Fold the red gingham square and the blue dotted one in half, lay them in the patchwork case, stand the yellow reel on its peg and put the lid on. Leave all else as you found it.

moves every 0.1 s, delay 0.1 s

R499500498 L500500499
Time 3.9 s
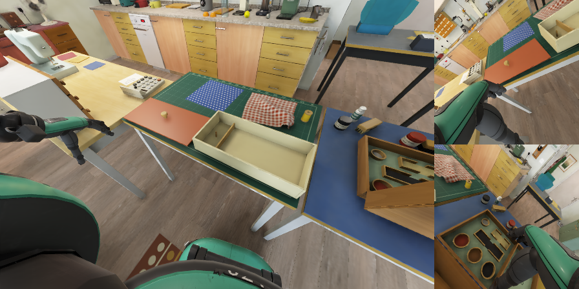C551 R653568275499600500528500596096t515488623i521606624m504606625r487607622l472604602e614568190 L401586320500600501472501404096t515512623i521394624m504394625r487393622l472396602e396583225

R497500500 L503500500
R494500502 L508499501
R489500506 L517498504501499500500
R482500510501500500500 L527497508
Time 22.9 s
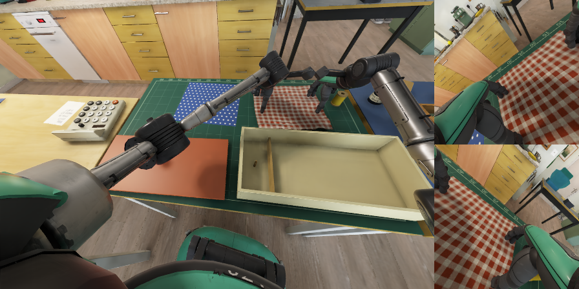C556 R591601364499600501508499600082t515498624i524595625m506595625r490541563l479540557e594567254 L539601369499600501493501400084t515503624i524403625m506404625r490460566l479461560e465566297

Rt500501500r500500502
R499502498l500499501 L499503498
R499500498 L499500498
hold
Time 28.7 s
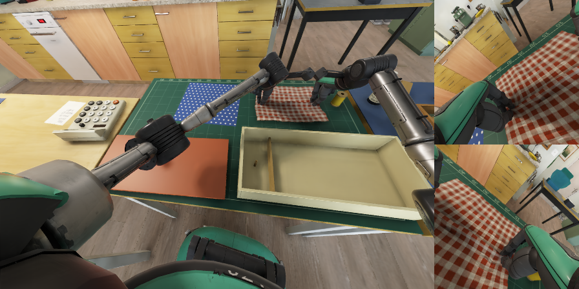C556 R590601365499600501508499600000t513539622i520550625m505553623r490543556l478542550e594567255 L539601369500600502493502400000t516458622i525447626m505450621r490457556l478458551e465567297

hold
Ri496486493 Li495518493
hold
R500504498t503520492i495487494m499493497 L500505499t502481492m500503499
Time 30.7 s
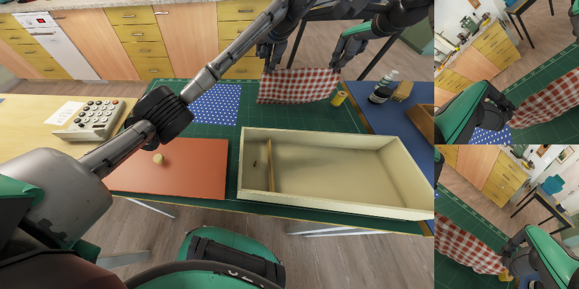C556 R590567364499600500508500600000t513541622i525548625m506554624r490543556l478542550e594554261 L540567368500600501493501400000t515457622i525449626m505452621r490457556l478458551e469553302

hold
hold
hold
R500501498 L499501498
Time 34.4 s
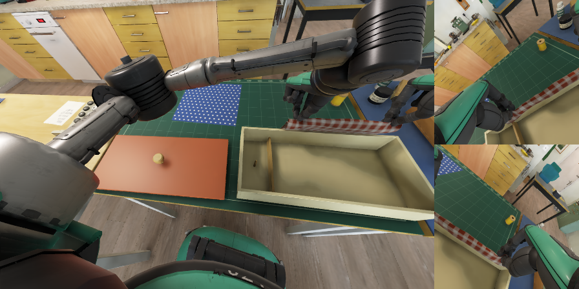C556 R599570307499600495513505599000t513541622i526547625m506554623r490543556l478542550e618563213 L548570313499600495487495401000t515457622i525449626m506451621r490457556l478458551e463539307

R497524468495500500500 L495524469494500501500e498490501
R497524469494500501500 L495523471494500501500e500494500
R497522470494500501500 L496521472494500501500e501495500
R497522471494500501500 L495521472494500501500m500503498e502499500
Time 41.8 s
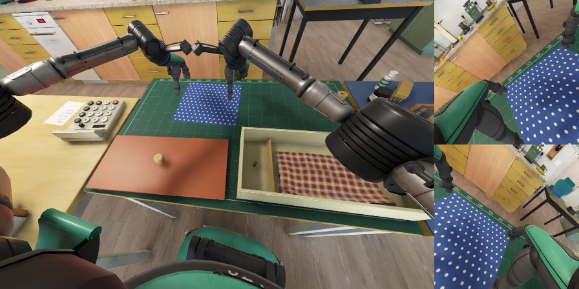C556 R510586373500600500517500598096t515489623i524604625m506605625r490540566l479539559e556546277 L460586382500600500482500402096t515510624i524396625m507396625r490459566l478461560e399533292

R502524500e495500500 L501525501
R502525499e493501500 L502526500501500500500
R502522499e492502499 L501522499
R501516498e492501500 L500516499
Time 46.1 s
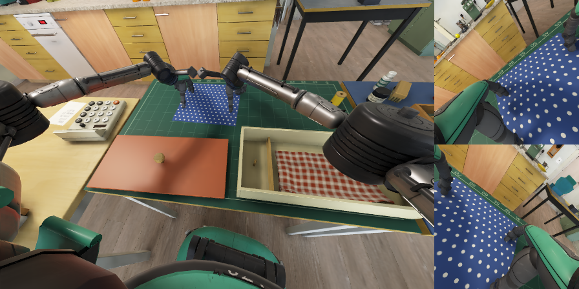C556 R511602376500600502518498598090t514491623i523589625m506604625r490540560l479540554e555548279 L460602385501600502482502402092t514510624i523408626m506398625r490459558l479460553e401539294

Rr500501498l500501498 Lr500499498l500499499
Rt501521502i500492500m500491501 Lt501479503i500509500m500509501
Rt502536502i499484500m500484501r499502499 Lt502464503i500515500m500516501r500499501
Rt503551497i499477498m500476500l500501500 Lt503449499i499522499m500523499
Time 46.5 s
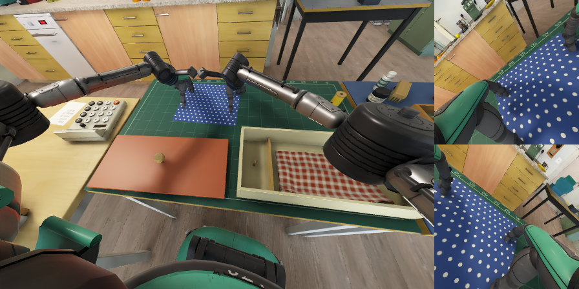C556 R511602376500600502518498598088t514492624i523589625m506603625r490541557l479541552e555548279 L461602385501600502482502402089t514509624i523410626m506399625r490458556l478459551e401539294

Rt503550496i499479498m500477500 Lt503450497i499520499m500522499r499499500
Rt504548492i499485497m500480498r500501499l500501499 Lt504452492i499517497m500517497
Rt505545488i499489497m500486497 Lt505453489i499514496m500511497
Rt506549483i499483496m500482495 Lt505456488i499511497m500510498r500500499
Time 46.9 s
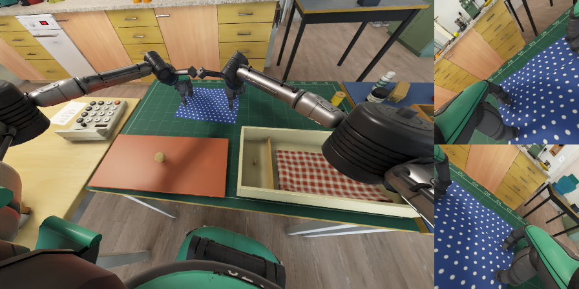C555 R510601375500600500518500598038t513517625i522564623m506576624r490543557l478542551e554548280 L461602384501600500482500402041t513486625i522434624m506425623r490457557l478459551e401539296

Ri499484496m500485496 Lt506460484i499516496m500515497
Rt503517493i499486497m499487498 L499514503t504473488i499514497m500514497
Rt504514494i499489498m499490499 Lt502486494i499512498m500511498
Rt501483508i502510505m501507506r500497510l501497509 Lt500519508i502489505m501492505r500502507l501502506
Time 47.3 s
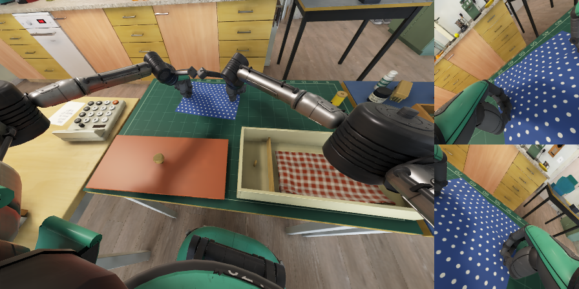C556 R511602375500600502518498598000t514548617i522551621m505559620r490543556l478542551e555548278 L460603385501600502482502402000t515452616i522446621m506442619r490457556l478459551e401539294

Rt501488507i501505504m501504505 Lt500514508i502494504m501494506r500503510l501502508
R500503500500500500500t501492506i501504504m501502504 L500503501500500500500t500509506i502495504m500497505
Rt501496504m500500503 Lt500505504m500500503
Rt501498503i501500502m500498502 Lt500502502i501500501m500502501l500500501
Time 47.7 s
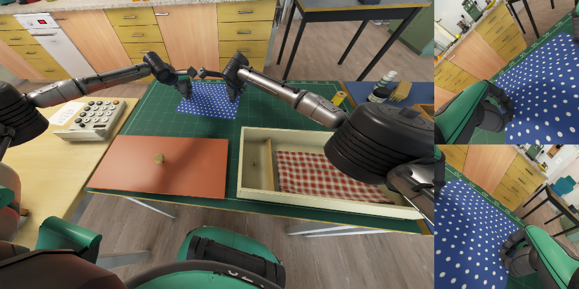C556 R511601375500600503518497598000t513541623i523552624m506560624r490540566l479539560e555547278 L460602385502600503482503402003t515460623i523444625m506440625r490460566l479461559e401539293

Rt502502501i501497500m500496500 Lt500498501i500504500m500504500
Rt502504501i500495500m500495500 Li500504500m500505500
Rt502505500i500495499m500494500 Lt500497500i500504500m500505500
Rt502500500i500501500m500499500 Lt500502500i500498500m500499500
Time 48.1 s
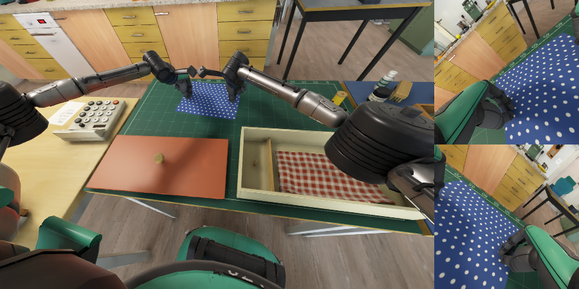C556 R511601375500600503518497598000t513542625i524550625m506555625r490540566l479539560e555547278 L461601385502600503482503402000t515459624i524446625m506444625r490460566l478461559e400539293

R501506499t503489499i501511501m500506500 L499505500t500512500i500490500m500492500
R501504499t503481498i500513500m500512500 L499503500t500521499i500485500m500487500
Rt503473498i500517501m500515500 Lt500526499i500485500m500487500
Rt502476498i499519500m500515500 Lt500523499i500487500m500490500
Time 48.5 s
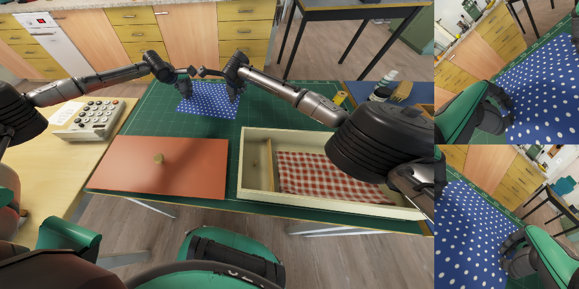C556 R511601375500600502518498598013t515532623i524558625m506562625r490540566l479539560e555547277 L460601385501600503482503402019t516470623i524436625m506435625r490460566l478461559e400539293

Rt501484498i499518499m500512500 Lt500517499i500491500m500493500
Rt499500501i499514499m500507500 Lt500507500i500496500m500498500
Rt499507503 Lt500486500i500506499m500506499r500500499l501500499
Rt499508503i501497501 Lt502469496i499515498m500513497r500500497l501500497
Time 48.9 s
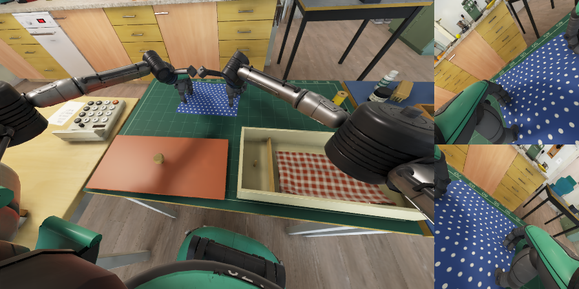C556 R511601375500600503518497598047t516514623i523578624m506575625r490540566l479539560e555547277 L460601384501600503482503402045t516487622i524426625m506428625r490460566l478461559e400539293

Rt499500501i501497501m500498500 Lt503456488i498520495m499518493
Rt499503500i501496501m500496500 Lt503468488i498516495m499514494r500500497l501500497
Rt499505499i500496500m500496500 Lt498520506i501488503m500487504r500500502l500500502
Rt499505500 Lt498527509r500500502l500500502
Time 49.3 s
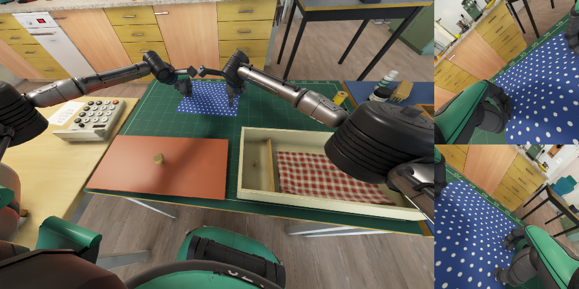C556 R511601375500600502518498598043t516515625i524574625m506573625r490540566l479539560e555547277 L460602384501600503482503402000t517451616i522443622m505446619r490460563l479461556e400539293

Rt499501500i500498500 Lr500500502
Rt500517497i499493499m500493498r500501498l500500499 Lt499510502i501493501r500499501l500500502
Rt499503499i500499500m500500501r500501500l500500499 Lt499507501i500498500l500500501
Rt500509499i500498500m500498500 Lt499507501
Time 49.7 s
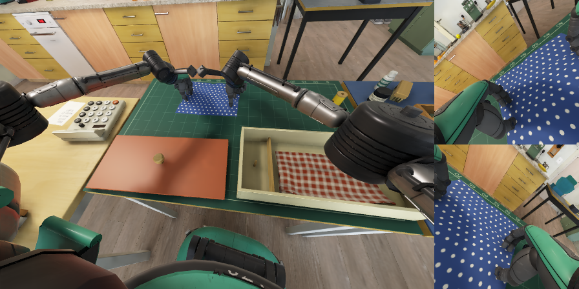C556 R511601375500600502518498598033t516520624i523568625m506568624r490540565l479539559e555547278 L460601385501600503482503402030t515474624i524428625m506429625r490460566l479461559e400539293

Rt499502501i501503501m500503501r500500501l500500501 Lt499507501
R501503498 Lt499507501
R501503498t499496500i500508500m500508500 L500502499t499513500i500496500m500495500
R501501498t499489500i500513500m500513500 L500501499t500520500i500490500m500490500
R501499498t499481499i500516500m500516500 L500499499t500526499i500485500m500485500
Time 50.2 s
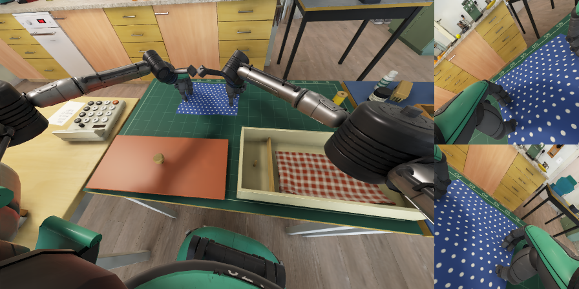C556 R511601375500600502518498598037t516520625i524572626m506573625r490541566l478539560e555547278 L460601385501600503482503402036t515478624i523427625m506427625r490460566l479461559e401539293

R501497499t499474499i500517500m500517500 L500497499t501528497i500483500m500484500
R501496500500500500500t499478498i500513500m500513500 L500496500500500500500t500521497i500486500m500485500
R501497500t500493500 L500497501t500503500
R501499501t500502501m500503500 L501499502t500493502
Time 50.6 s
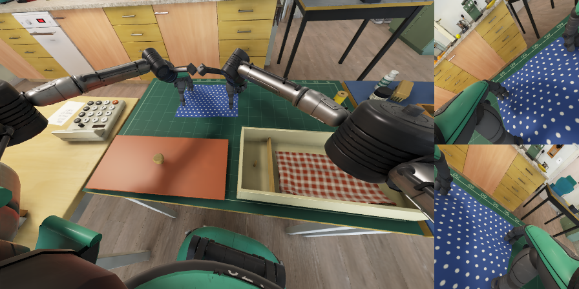C556 R511600375500600502518498598084t514495624i524593626m506593625r490541566l478539560e555546277 L460600385501600502482503402088t515511622i524407626m506408625r490460566l479461559e401538293

R501500501t501505501 L501501503i500499500
R501500501 L501501503t500495501
R501500501 L500501502
R501500501500500500500 L500500501500501501500
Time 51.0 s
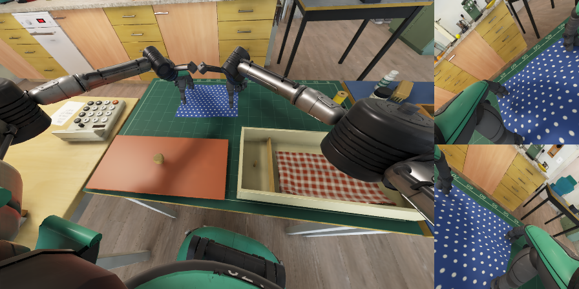C556 R511600377500600502518498598084t515497624i524596626m506596625r490541566l478539560e553546277 L461600386501600502482502402085t515504624i524404625m506403625r490460566l479461559e402539294

R502500501 L501500502
R502501500 L501501502
R501502499499500500500 L500502501
R501502498 L500503500
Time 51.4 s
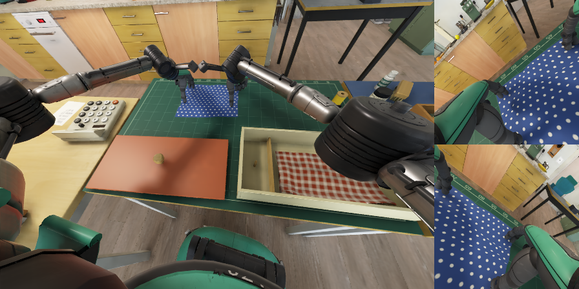C556 R512600379500600502518498598084t515497624i524596626m506596625r490541566l478539560e550545278 L461600388500600502482502402084t515503624i524404625m506403625r490460566l479461559e403539295

R501501497 L500503499
R500502496
hold
R501500496
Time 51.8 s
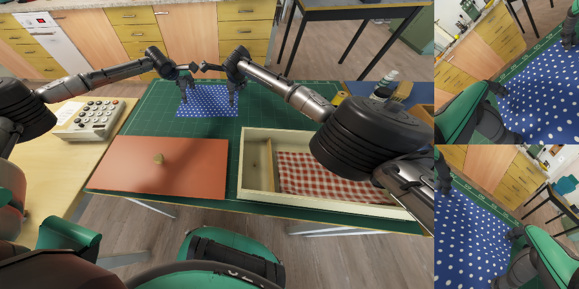C556 R512600379500600501518499598084t515497624i524596626m506596625r490541566l478539560e548545278 L461601388500600502481502402084t515503624i524404625m506403625r490460566l479461559e404539295

hold
hold
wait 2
R501500497 L500501499
hold
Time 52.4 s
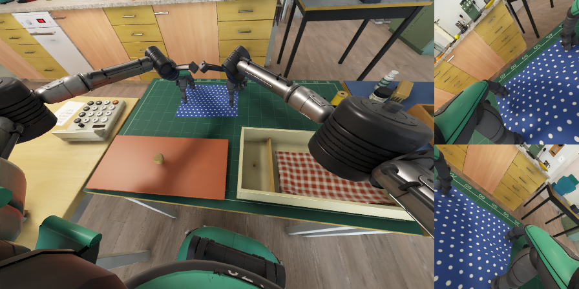C556 R512601380500600501518499598084t515497624i524596626m506596625r490541566l478539560e548545278 L461601388500600502482502402084t515503624i524404625m506403625r490460566l479461559e404539295

hold
L499500499
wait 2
R501504495 L500504498
R501509495 L500509498
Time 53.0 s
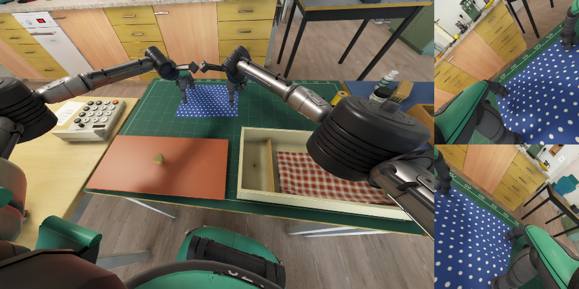C556 R512601380500600501518499598084t515497624i524596626m506596625r490541566l478539560e547545278 L461601389500600502481502402084t515503624i524404625m506403625r490460566l479461559e404539295

R501512495 L500513498
R501514495 L500516499499500500500
hold
R501513496 L499515499
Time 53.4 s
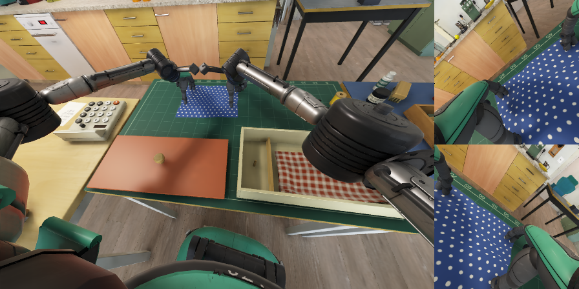C556 R512602381500600501518499598083t515498624i524596626m506597625r490541566l478539560e545545279 L461602390501600502482502402084t513503624i524404625m506403625r490460566l479461559e405540297

R501512496 L498514498t503499501m501500501
Rt500498500
Rm501499501
Lt503499501m501500501
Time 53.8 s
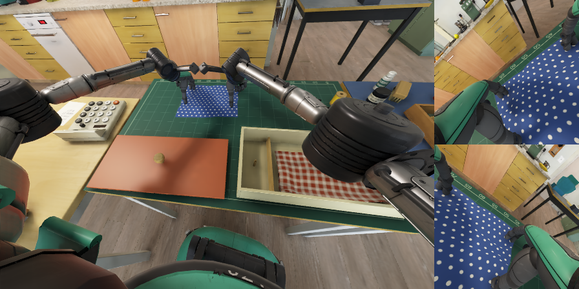C556 R512601381500600501518499598083t515498624i524596626m506597625r490541566l478539560e545545279 L461602390501600502482502402084t514503624i524404625m506404625r490460566l479461559e405540297

Rt500497500m501498502 Lt504499500
hold
Rt500494500i500502500m501500502 Lt504502500i500497500m501498501
R501512495t500494499m501501501 L499514497m501497501
R501512494t500491499i500503500m501503501 L499514496i500499500
